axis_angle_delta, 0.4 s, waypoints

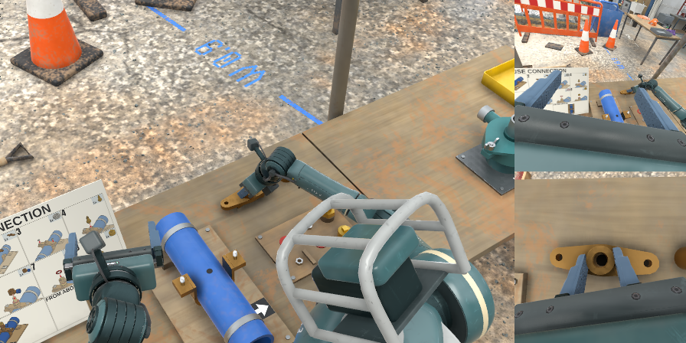R 691 -188 40, 51 12 -85, 25 -97 1, 38. L 331 291 534, 90 -33 -29, -35 -94 -1, 110. Base. Camera -317 457 1327, 58 -39 -71, -54 -84 2

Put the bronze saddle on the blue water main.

right position: -1.5 1.5 5.4; rotation: 0.50 -0.77 0.39 0.7; gripper: 0.0
left position: -0.1 0.0 0.0
base: 0.0 0.0 0.0
